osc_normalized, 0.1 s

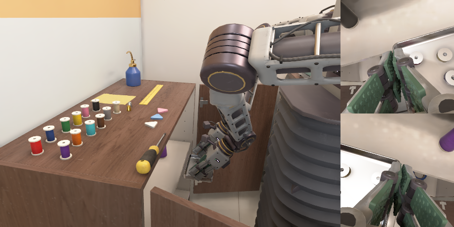R 463 -276 616, 61 1 -79, 1 -100 -1, 2. L 456 -119 616, 61 0 -79, 0 -100 0, 2. Camera 388 639 1160, 21 -90 -37, -97 -23 1

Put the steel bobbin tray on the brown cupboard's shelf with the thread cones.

[0.042, 0.038, -0.127, 0.000, 0.000, 0.000, 1.00, 0.043, 0.035, -0.124, 0.000, 0.000, 0.000, 1.00]
